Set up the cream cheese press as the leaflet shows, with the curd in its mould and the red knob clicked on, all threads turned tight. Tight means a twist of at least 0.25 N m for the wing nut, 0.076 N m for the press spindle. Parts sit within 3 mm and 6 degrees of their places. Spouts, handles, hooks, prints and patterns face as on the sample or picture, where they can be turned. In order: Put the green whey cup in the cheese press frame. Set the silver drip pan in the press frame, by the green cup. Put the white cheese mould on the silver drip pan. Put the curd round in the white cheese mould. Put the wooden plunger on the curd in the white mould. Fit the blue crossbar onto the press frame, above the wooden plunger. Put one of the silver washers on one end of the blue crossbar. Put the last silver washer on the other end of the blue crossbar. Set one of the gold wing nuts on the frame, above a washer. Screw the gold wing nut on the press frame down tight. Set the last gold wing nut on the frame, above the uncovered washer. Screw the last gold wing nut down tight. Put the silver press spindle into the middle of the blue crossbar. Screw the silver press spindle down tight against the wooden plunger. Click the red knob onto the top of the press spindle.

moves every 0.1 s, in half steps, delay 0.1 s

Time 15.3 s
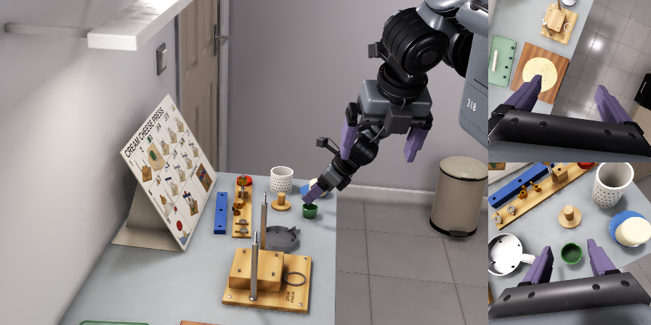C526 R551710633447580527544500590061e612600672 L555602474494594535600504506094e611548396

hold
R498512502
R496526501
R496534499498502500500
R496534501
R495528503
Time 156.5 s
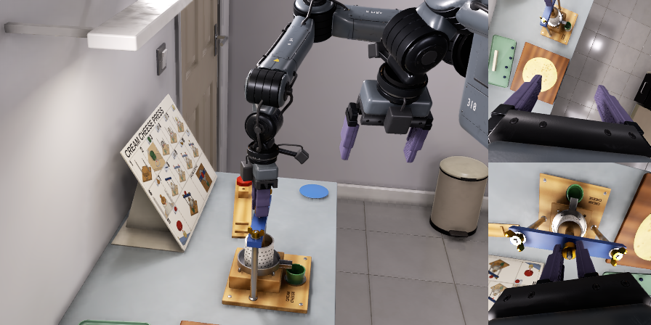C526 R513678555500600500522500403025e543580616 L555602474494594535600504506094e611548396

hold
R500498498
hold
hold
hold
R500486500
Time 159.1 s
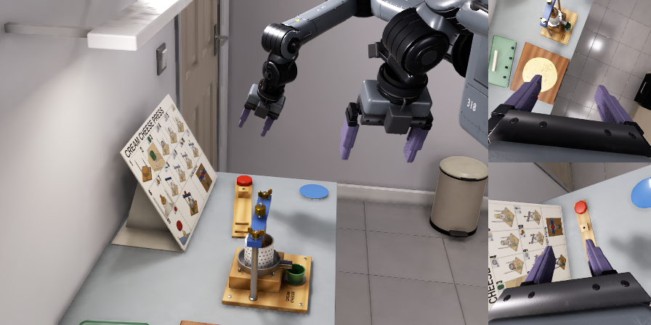C526 R509664651469587539594535499060e588579667 L555603474494594535600504506094e611548396

R495516605524456500500
R492544586529456497500
R494570566533456496500
R495590538534458494500
R497600516532464494503e476516489
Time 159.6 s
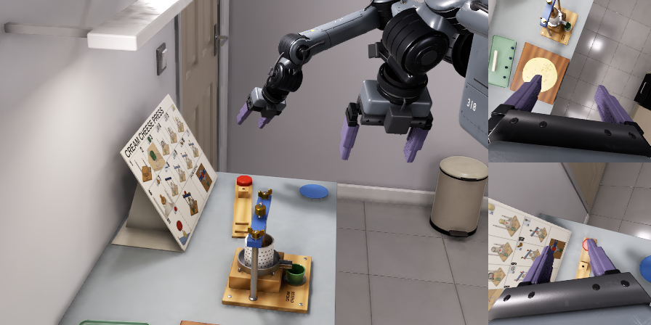C526 R508676676454577545586526543060e601587671 L555602474494594535600504506094e611548396

R496602501531468496500e460522486
R496602497529470495500e451532481
R495596495525472495500e448538476
R493586495521476496500e456546475
R495568495515484497500
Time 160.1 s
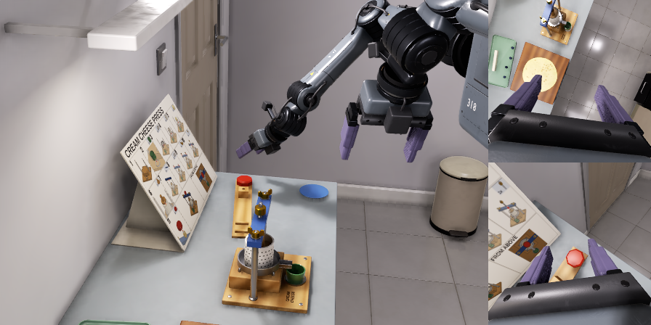C526 R507702678445566551571505570063e589595666 L555602474494594535600504506094e611548396

R497546495509490498500
R495522495
hold
R498502498
hold
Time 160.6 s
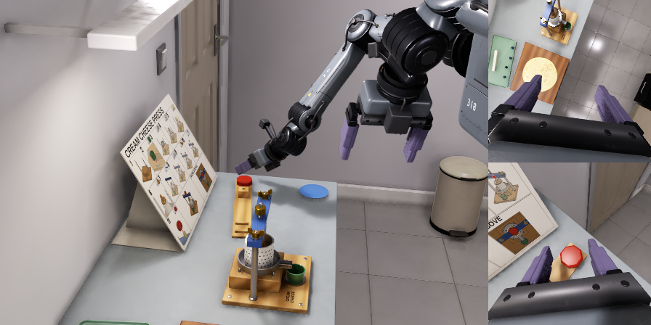C526 R506710677443564551567500574063e585599664 L555602474494594535600504506094e611548396

hold
R498510500
R496520499
R496526501
R495528503
R495528503
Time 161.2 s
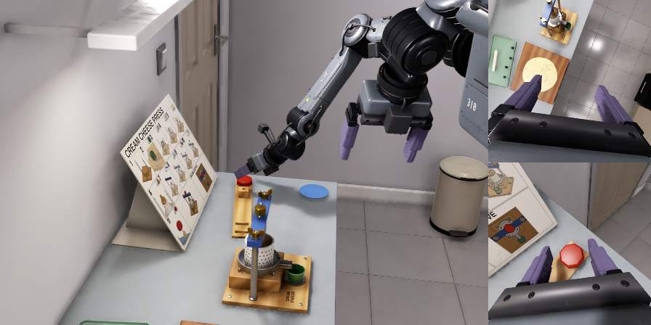C526 R505715678443564551567500574063e582603661 L555602474494594535600504506094e611548396

R496526501
R498520502
R498516502
R498510502
hold
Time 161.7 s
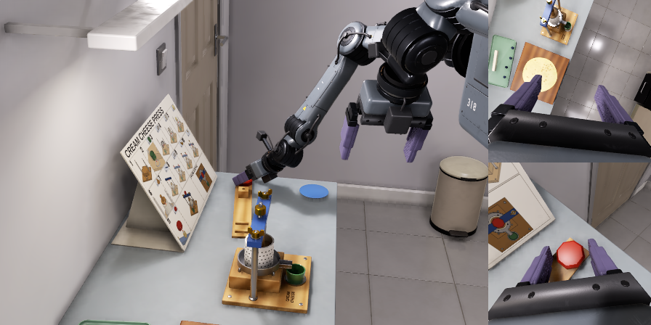C526 R504721678443564551567500574063e579606658 L555602474494594535600504506094e611548396

hold
R502500500500498498473
hold
R500500500500500500500
hold
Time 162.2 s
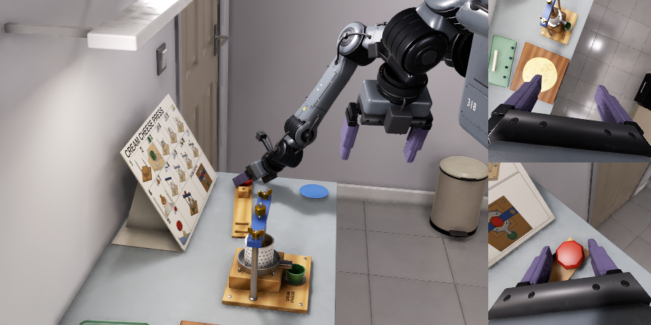C526 R504721678443565551566500575053e579606658 L555602474494594535600504506094e611548396

hold
hold
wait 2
R500486500
R501470496500498500500
R500448478500494500500
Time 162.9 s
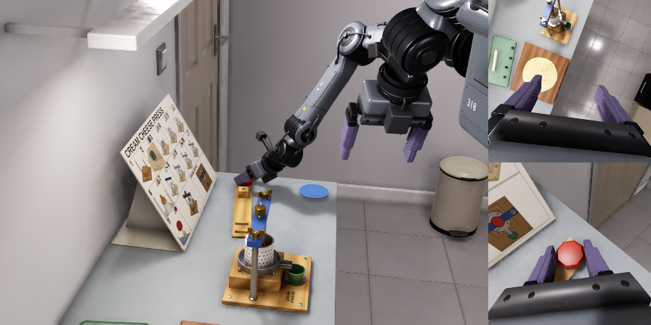C526 R504719678443565551566500575049e581604660 L555602474494594535600504506094e611548396

R500432455500488500500
R502428437500482502500
R502430425500478502500
R503430421500478500500
R501428419500478500500
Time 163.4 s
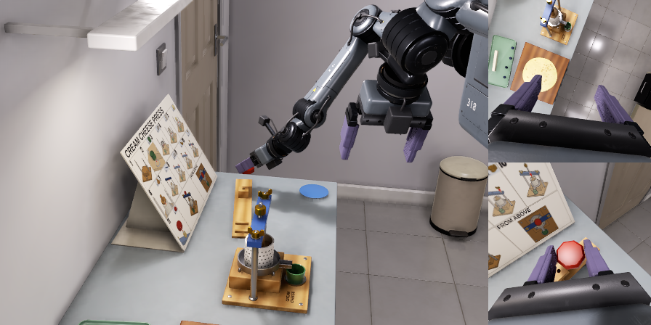C526 R505700663436564542555500584049e592594668 L555603474494594535600504506094e611548396

R503430419500478500500
R504436415500478500500
R504444411500478500500
R504450405500478502500
R504460401500478502500
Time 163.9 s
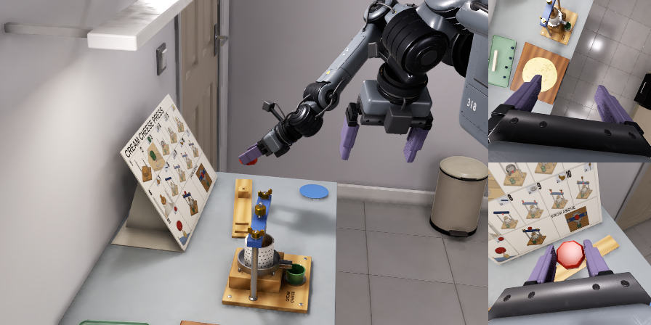C526 R506683639429564528536500593049e598590670 L555602474494594535600504506094e611548396

R505468399498478500500
R505474395500478500500
R506476393500478500500
R506478393500478500500
R505480395500478502500
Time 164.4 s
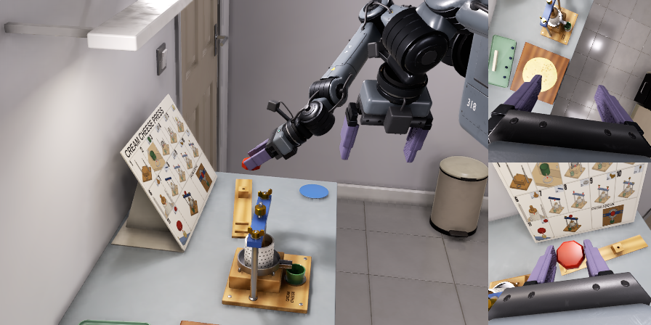C526 R507674611424564512516500599049e591592667 L555602474494594535600504506094e611548396

R506480393498478502500e448502476
R508478394498478500500e444502471
R505476395500478500500e442504465
R508480394500478500500
R508478394500480500500
